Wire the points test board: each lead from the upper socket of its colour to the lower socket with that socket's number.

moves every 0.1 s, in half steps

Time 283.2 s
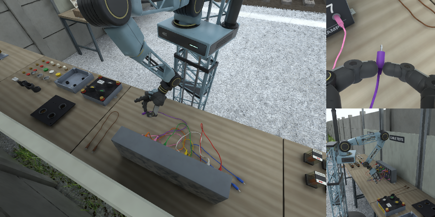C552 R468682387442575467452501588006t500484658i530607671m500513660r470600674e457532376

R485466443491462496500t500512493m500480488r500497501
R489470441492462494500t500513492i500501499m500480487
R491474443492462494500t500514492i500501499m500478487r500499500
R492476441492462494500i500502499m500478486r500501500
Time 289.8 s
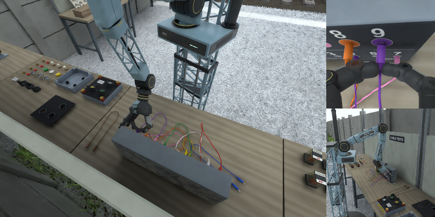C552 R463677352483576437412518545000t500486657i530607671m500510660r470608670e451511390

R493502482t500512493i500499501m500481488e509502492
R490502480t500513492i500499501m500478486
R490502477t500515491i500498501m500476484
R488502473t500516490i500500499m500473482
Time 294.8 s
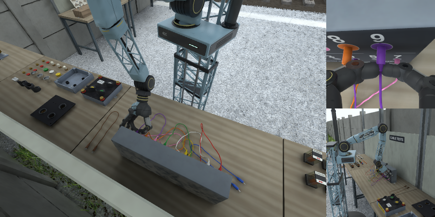C552 R462677350483576437412518545000t500487656i530601674m500510658r470601674e451511389

hold
Ri500496502r500497501
Rr500497501
Rm500474484
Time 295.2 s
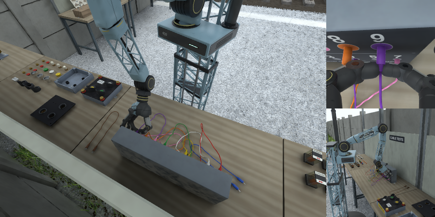C552 R462677350483576437412518545000t500487656i530595676m500510658r470596675e451511389

R494500485t500510494i500507497m500481489r500506497e510496493
R494498491t500501499i500517491m500495497r500517491e509496494
R496496495t500495502i500528482m500506502r500522487e507494498
R500496497t500494502m500508502r500519487e502496501
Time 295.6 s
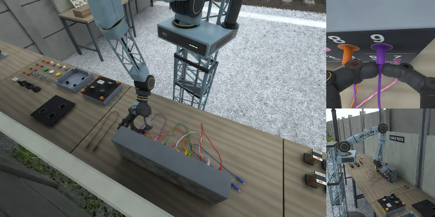C552 R462676350483575436412518545004t500485656i530615665m500512659r470613666e452511389

R500498500t500494502i500514488m500508502r500514489
R502500504t500495502i500505495m500506502r500509492
Rt500498501i500504496m500502501
R502500504i500503497m500499500
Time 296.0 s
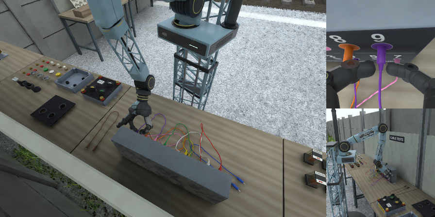C552 R462676350483575437412517545016t500480658i530620661m500519661r470624657e452511389

Rt500501500i500503497
hold
R500498503i500503497
R506486512503490502500i500506495
R515470524508478506500
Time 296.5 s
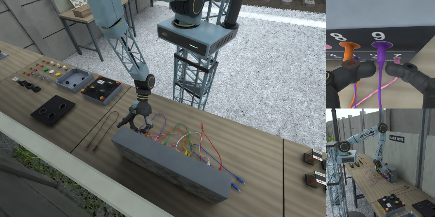C552 R463675352484576437411517542013t500481658i530619662m500517660r470624657e452509390

R529450528511470506500
R549436525511468506500t500498500m500502500
R562430517511466506500t500495500m500505500e555412520
R573428510509464504500e563412520
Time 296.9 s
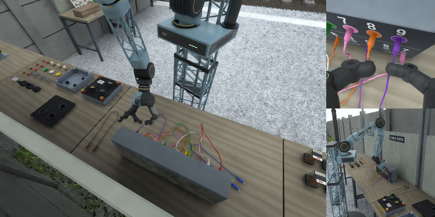C552 R472663357494580440403509522016t500479658i530624657m500519660r470624657e461493394

R580430504509462504500
R584434499508462503500
R589440493506462502500
R593446488503462502500
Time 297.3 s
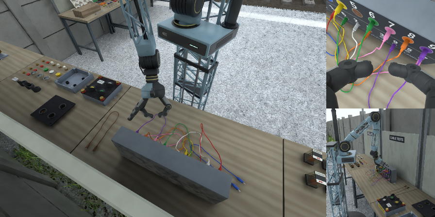C552 R490649357507583445400505495023t500476658i530624657m500522660r470624657e474477399

R595450482503462502500
R596456480502462501500e549458518
R600462478500462500500e544470511
R601470474500462500500e535480507
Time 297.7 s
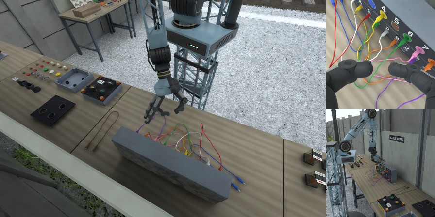C552 R511640354520584449406503467023t500476658i530624657m500522660r470624657e486467402

R600476468497462500500e528488499
R601482467496464499500e524498488
R600488461494466498500e520506480
R602494459494466498500e518514473
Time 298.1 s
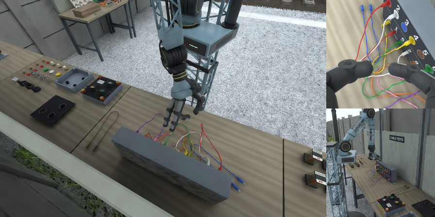C552 R533636346533583455418501443023t500476658i530624657m500522660r470624657e493466400

R600502458494466498500e517522465
R597508459492468497500
R595514455491470498500
R594520453490472497500
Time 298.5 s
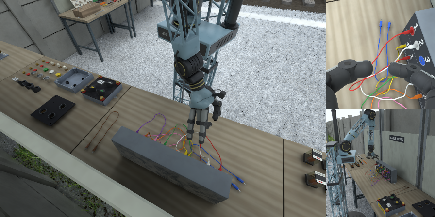C552 R554637337544580460434499425023t500476658i530625657m500522660r470624657e498472391

R593526451490474497500
R589532450491476496500e525554441
R586538450491476496500
R583542448490478497500
